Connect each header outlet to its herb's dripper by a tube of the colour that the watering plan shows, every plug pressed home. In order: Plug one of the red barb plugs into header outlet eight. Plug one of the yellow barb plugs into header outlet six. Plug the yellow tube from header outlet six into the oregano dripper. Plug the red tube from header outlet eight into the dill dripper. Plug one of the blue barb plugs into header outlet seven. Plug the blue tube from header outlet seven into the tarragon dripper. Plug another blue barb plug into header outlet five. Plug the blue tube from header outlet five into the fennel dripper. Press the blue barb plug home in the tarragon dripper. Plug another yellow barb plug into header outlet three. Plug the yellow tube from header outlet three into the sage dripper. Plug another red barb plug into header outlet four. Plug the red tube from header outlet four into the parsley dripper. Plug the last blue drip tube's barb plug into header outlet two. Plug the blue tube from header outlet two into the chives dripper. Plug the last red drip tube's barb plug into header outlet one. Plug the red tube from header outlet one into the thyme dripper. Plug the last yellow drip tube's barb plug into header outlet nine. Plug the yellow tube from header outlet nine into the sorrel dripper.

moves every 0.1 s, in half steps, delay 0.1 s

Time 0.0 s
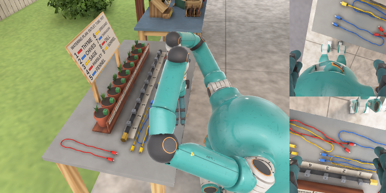C540 R520676488500600500499500400126t500425646i512574647m488574647e559654540 L516657415500600499501501600126t500575645i512426647m488426647e497632351

hold
R500496500 L500496500
R500484500e507480499 L503484500e503488503
R503468500e510462499 L503468500e504474504
R503456500500500503500e513452499 L503454500500500503500e507460502
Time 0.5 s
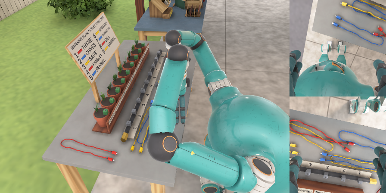C540 R520673488500600500499500400126t500425646i512574647m488574647e560650540 L516653415500600499501501600126t500575645i512426647m488426647e498629352

R501446499e513444496 L503446500e511452503
R503448500e514442495 L503448500e513454502
R501454501e516444496 L503454500e511456497
R500458500e518444496 L503458500501500501500e513456496
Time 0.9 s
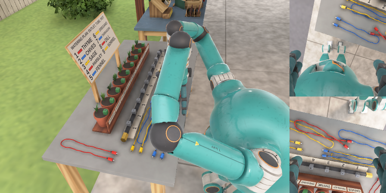C540 R521661488499600500499500400126t500425646i512574647m488574647e563638539 L517642415499600499501501600126t500575645i512426647m488426647e501619352

R501458499500500503500e521442496 L500460500e513458496
R503456500e526438495 L500458500e516454496
R501458501e530430494 L503458500499500501500e520452495
R500458500e536420488 L503456500e521452493
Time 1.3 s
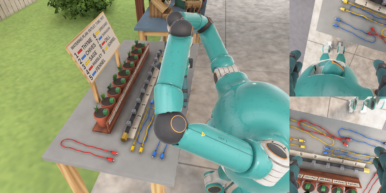C540 R521652488498600500499500400126t500425646i512574647m488574647e568624538 L517633415498600499501501600126t500575645i512426647m488426647e504609351

R500458500e543412484 L500458500500500500500e526454492
R499466501e549404476 L494466500e526460489
R496480501500500497500e547400469 L492480500500500497500e524470488
R493494501e529428472 L492496500e514488492
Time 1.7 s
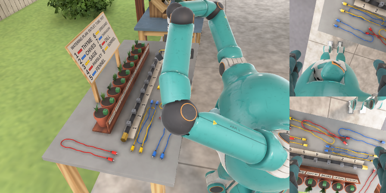C540 R521644488499600500499500400126t500425646i512574647m488574647e578603532 L516625415499600499501501600126t500575645i512426647m488426647e510600349

R494504500500500497500 L493504501500500497500
L494508500
L499498501
hold
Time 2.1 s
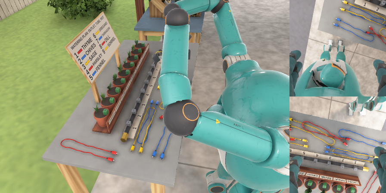C540 R520645488501600500499500400126t500425646i512574647m488574647e579599530 L515626415500600499501501600126t500575645i512426647m488426647e510600349

hold
R500498500
hold
hold
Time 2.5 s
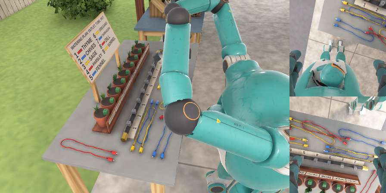C540 R520645488500600500499500400126t500425646i512574647m488574647e579599530 L515626415500600499501501600126t500575645i512426647m488426647e510600349

hold
hold
hold
hold
hold
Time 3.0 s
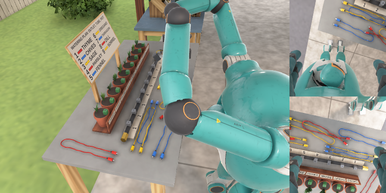C540 R520645488500600500499500400126t500425646i512574647m488574647e579599530 L515626415500600499501501600126t500575645i512426647m488426647e510600349

hold
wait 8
R499502499499498501500t500501500i500499500m500499500 L500502494501498499500t500499500i500501500m500501500
R494516494484486504500t500509500i500491500m500491500 L495512469509490497500t500491500i500509500m500509500e500500442
R488532490467470509500t500512500i500488500m500488500 L489526436517482495500t500488500i500512500m500512500e507498388
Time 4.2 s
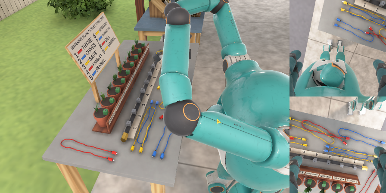C540 R519646487499600495503495400126t500428646i512571647m488571647e579602532 L515627413501600502498498600126t500572646i512429647m488429647e510600344

R482546487456456517500t500511500i500489500m500489500 L482538406524474491500t500489500i500511500m500511500e514518346
R476556484449446524500t500508499i500490499m500490499 L481546388527468488500t500492500i500511500m500511500e522548329
R474564481448442530500t500506500i500489500m500489500 L480550381526464486500t500493500i500511500m500511500e536566335
R471570478454440536500t500506500i500489500m500489500 L480548381522466485500t500494500i500511500m500511500e557564349
